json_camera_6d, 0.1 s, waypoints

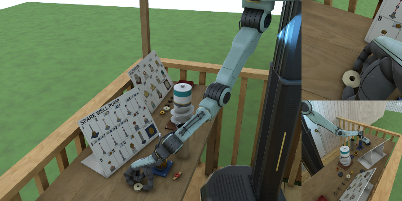R -56 390 1310, -13 98 16, -90 -18 39, 28, tips 22 24 129, 22 89 130, 8 52 89, -14 48 80. Base. Camera 994, -4 -87 -50
{"arm": {"position": [-0.056, 0.390, 1.310], "rotation": [-0.410, 0.092, -0.908, -0.903, -0.179, 0.390], "gripper": 0.028, "thumb": [0.022, 0.024, 0.129], "index": [0.022, 0.089, 0.130], "middle": [0.008, 0.052, 0.089], "ring": [-0.014, 0.048, 0.080]}, "base": [0.000, 0.000, 0.000]}

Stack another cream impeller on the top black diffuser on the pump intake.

{"arm": {"position": [-0.056, 0.390, 1.310], "rotation": [-0.410, 0.093, -0.908, -0.904, -0.179, 0.389], "gripper": 0.022, "thumb": [0.022, 0.029, 0.129], "index": [0.022, 0.085, 0.130], "middle": [0.008, 0.053, 0.089], "ring": [-0.013, 0.049, 0.080]}, "base": [0.000, 0.000, 0.001]}
